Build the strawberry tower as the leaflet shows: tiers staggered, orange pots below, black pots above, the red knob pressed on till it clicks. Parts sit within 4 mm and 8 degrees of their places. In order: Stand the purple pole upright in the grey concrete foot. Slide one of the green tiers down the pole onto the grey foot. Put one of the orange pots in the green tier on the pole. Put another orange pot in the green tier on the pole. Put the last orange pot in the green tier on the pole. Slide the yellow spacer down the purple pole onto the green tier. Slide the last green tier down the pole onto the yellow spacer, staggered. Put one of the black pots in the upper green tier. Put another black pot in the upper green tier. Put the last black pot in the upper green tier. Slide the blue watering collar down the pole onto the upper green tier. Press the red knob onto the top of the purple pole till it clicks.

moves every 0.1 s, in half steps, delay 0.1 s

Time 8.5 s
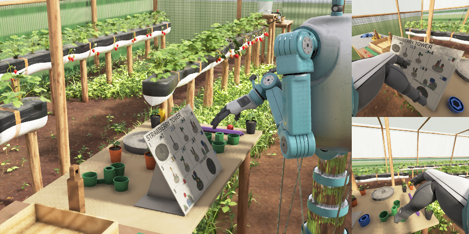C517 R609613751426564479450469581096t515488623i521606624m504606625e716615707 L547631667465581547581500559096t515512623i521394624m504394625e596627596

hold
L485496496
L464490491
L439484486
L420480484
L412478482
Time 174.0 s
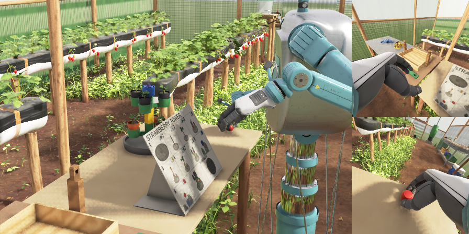C517 R571686815469593520554500584029t515523625i521568625m504568626e641621771 L538598564457577548575500566053t515487624i521419625m504419625e644589570

R500488500t500512497
R500464500t500512497m501495498
R494436501500496500500
R481414498500492500500e510488526
R460410495500486500500e492490532
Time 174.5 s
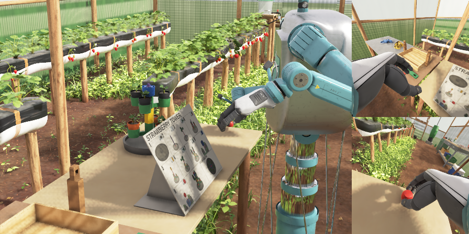C517 R570676815468593519552500585027t515525624i521568625m504567625e644619774 L538598564457577548575500566053t515487624i521419625m504419625e644589570

R437418492500482500500e466494529
R421426492500480500500e447498527
R415428490500480500500e437498526
R414430489500480500500e431496524
R415430490500480500500e428492521
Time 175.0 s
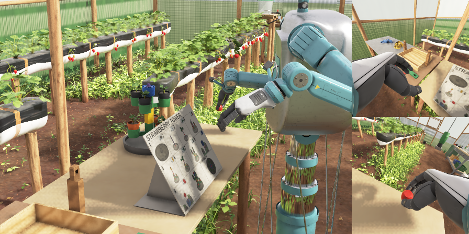C517 R552654812466593514537500593027t515525624i521568625m504567625e630618781 L538598564457577548575500566053t515487624i521419625m504419625e644589570

R415430490500480500500e427490520
R416430488500480500500e424486518
R416430488500478500500
R415428490500478500500
R415428490499480502500
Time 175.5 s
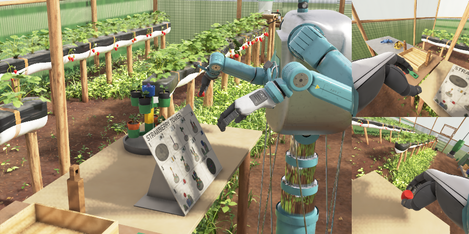C517 R529635809464593507518499598027t515525624i521568625m504567625e609614785 L538598564457577548575500566053t515487624i521419625m504419625e644589570

R414430489499480502500
R415432484500480500500
R415434477500480500500e423460499
R417436468500478503500
R419442457500478503500
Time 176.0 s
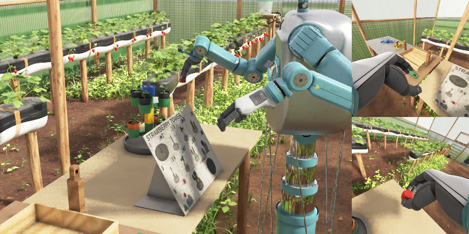C517 R508619805464593501502500600027t515525624i521568625m504567625e591606785 L538598564457577548575500566053t515487624i521419625m504419625e644589570

R422452441500480500500
R426460429500480500500
R434470420500480503500
R441482411500480503500
R451490405500480500500
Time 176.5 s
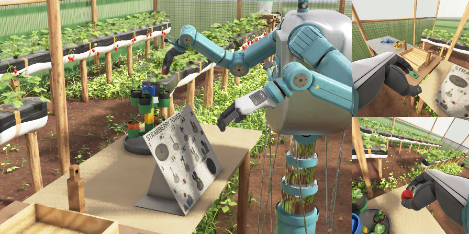C517 R487606788464593494482499598027t515525624i521568625m504567625e573597777 L538598564457577548575500566053t515487624i521419625m504419625e644589570

R458496406500480500500e469486459
R467498421500484500500e477488468
R479500444499488502500
R488502467
R495500488
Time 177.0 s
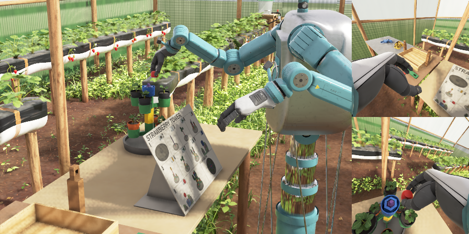C517 R477605766465593489467499594027t515525624i521568625m504567625e565594766 L538598564457577548575500566053t515487624i521419625m504419625e644589570

R498500499500498500500
R500500500
hold
hold
R485504487
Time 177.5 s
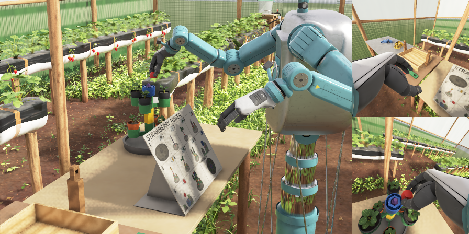C517 R477605764465593488466499594027t515525624i521568625m504567625e565594766 L538598564457577548575500566053t515487624i521419625m504419625e644589570

R472510474501500498500
R472518474
R480524484503500500500
R492516494
R498506499
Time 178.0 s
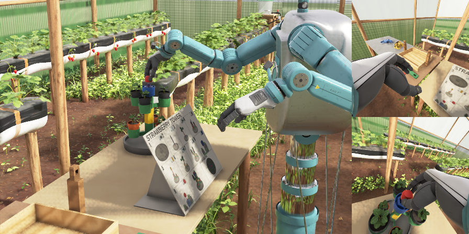C517 R471609759466593489466498594027t515525624i521568625m504567625e562592760 L538598564457577548575500566053t515487624i521419625m504419625e644589570

hold
hold
Rt502512497m500495499
hold
hold
R500502500501500498500
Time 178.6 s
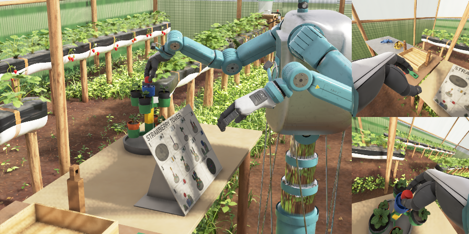C517 R471609759466593489466498594027t516525624i521568625m504567625e562592760 L538598564457577548575500566053t515487624i521419625m504419625e644589570

R500506500503500497500
R500508500
R500510500
R500512500
R500512500t500512497i500492498
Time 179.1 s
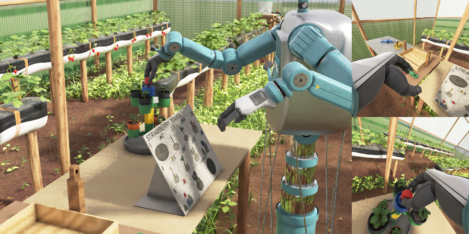C517 R471611759467594490466498594027t517525624i521568625m504567625e562592760 L538598564457577548575500566053t515487624i521419625m504419625e644589570

R500512500
R500510500501500498500
R500508500
hold
hold
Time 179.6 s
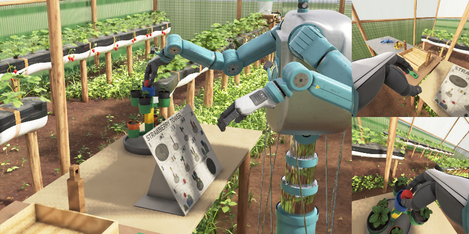C517 R471614759467594491466497594027t516525624i522568625m504567625e563593760 L538598564457577548575500566053t515487624i521419625m504419625e644589570

R500506500t500521494i499486496m500492497
R500510500t502533488i498478493m500488496
R500516500t502535486i498477492m500487495
R500520500t503535486i499476491
R500524500
R502528501
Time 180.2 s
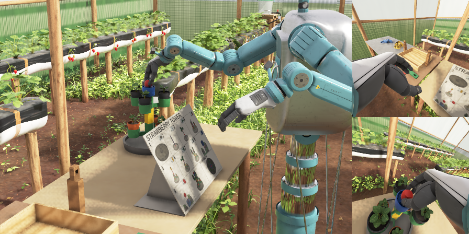C517 R471614759466594491466497594025t516526624i521567625m503566625e563593760 L538598564457576548575500566053t515487624i521419625m504419625e644589570

R502532501
R502536501
R502540501
R502544501
R502548501
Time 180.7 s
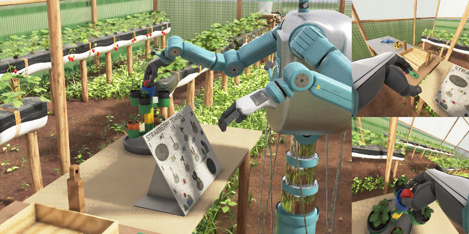C517 R471615759465593491465496594024t518527624i524567625m503565625e563594760 L539598564457576548575500566053t515487624i521419625m504419625e644589570

R502550501
R502554501
R496504502498500499500
hold
R493506502
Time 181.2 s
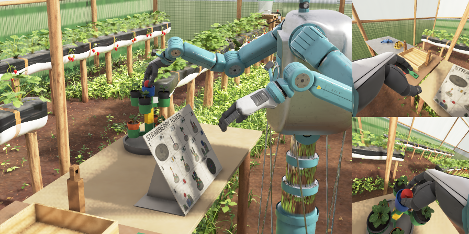C517 R471615759464593492466495594024t517526624i524567625m503565624e564595760 L539598564457576548575500566053t515487624i521419625m504419625e644589570

hold
hold
hold
hold
Rt504535486i496477492
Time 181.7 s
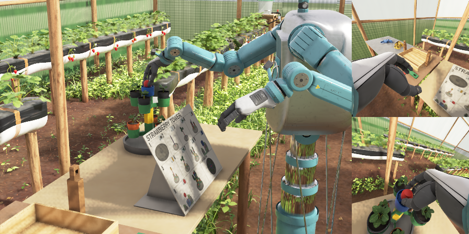C517 R470615760464593491466496594024t516526624i524567625m503565625e563594759 L538598564457577548575500566053t515487624i521419625m504419625e644589570

R500500500500500500500
hold
hold
hold
R500506500t504531488i499478492
R500508500t502515496i500490497m501495498
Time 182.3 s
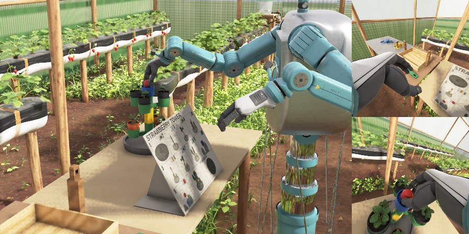C517 R470615760464593492466495594024t516527624i521568625m503565625e563594759 L538598564457577548575500566053t515487624i521419625m504419625e644589570

Rt500499500i499500500m500501500
Ri499501500
Rt500499500i499502500m500502500
Rt500499500i500502500m500503500
Rt500497500i500504500m500505501
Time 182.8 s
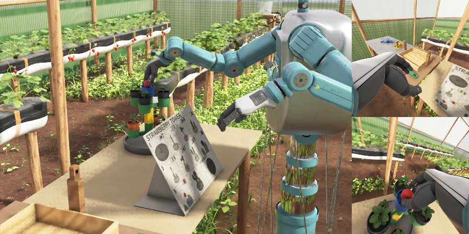C517 R470615760464593491466495594029t516524624i521570625m503566624e564595759 L538598564457577548575500566053t515487624i521419625m504419625e644589570

Rt499490500i500509500m500512501
Rm501514501
Ri500504500m502514501
R499502502t500498500m502509500
R499498502
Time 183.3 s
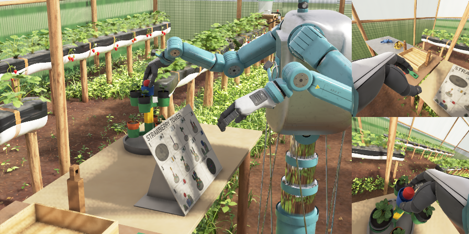C517 R470615759464593491466496594049t515515624i521579625m504579625e564595759 L538598564457577548575500566053t515487624i521419625m504419625e644589570

R505482504t500501500
R513460506m500501501
R526436509m499496500
R540430517499498502500m499494500
R553460536495494506500
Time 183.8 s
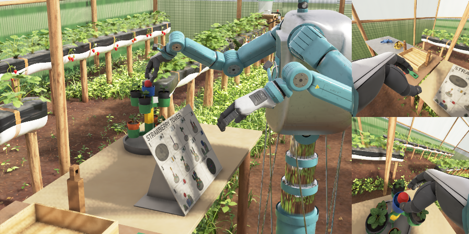C517 R473607761464593491466496594050t515515624i521578625m505583625e564594761 L538598564457577548575500566053t515487624i521419625m504419625e644589570

R567502555492492509500
R578530556492492509500e583558566
R581542546494492511500e595556560
R585546529493492512500
R589544514491492511500
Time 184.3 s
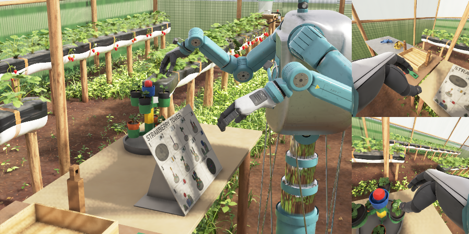C517 R491607772457589484460497592048t515515624i521578625m504578625e581605776 L538598564457577548575500566053t515487624i521419625m504419625e644589570

R591544500491492511500
R592544492492492509500
R588550494492492509500
R582558500494492511500e632512515
R572564510494492511500
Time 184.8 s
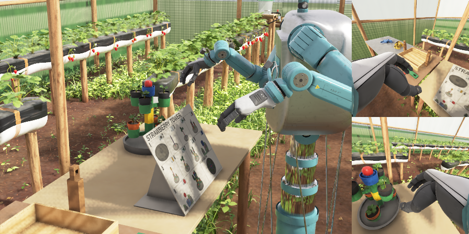C517 R515619773450582474453499588048t515515624i521578625m504578625e612616782 L538598564457576548575500566053t515487624i521419625m504419625e644589570

R560562515492492509500
R540550515495494506500
R524534512497496503500
R509518508
R503506503
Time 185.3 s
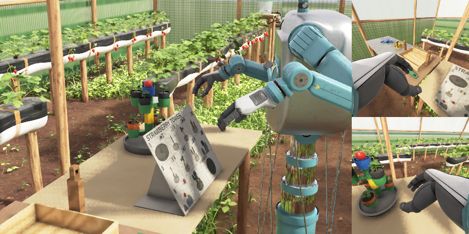C517 R529633775446577467448500585048t515515624i521578625m504578625e638615784 L538598564457576548575500566053t515487624i521419625m504419625e644589570

hold
hold
hold
hold
hold
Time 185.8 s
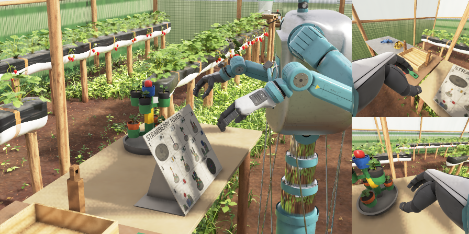C517 R529633776446577467448500585048t515515624i521578625m504578625e639615784 L538598564457577548575500566053t515487624i521419625m504419625e644589570

hold
hold
hold
hold
hold
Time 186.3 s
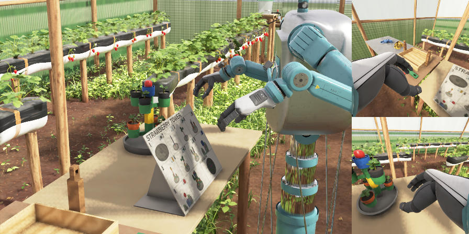C517 R529633776446577467448500585048t515515624i521578625m504578625e639615784 L538598564457577548575500566053t515487624i521419625m504419625e644589570

done
